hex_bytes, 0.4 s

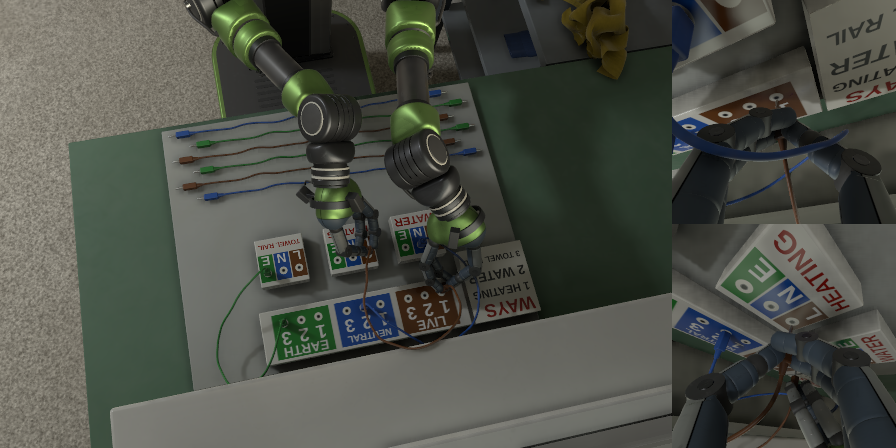R 85 912 230, 44 79 -43, 48 21 85, 0, tips 0 -8 144, 12 -1 142, -12 11 146. L 227 913 169, 4 79 -62, 95 -21 -21, 0, tips 0 6 144, 12 1 143, -12 -12 148. Base. Camera 992, 4 96 28, 100 -4 0

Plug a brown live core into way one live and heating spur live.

82681483F800800800FFF8007F58108008008008007F27F382880683A800800800FFF800800800800800800800800800800800800
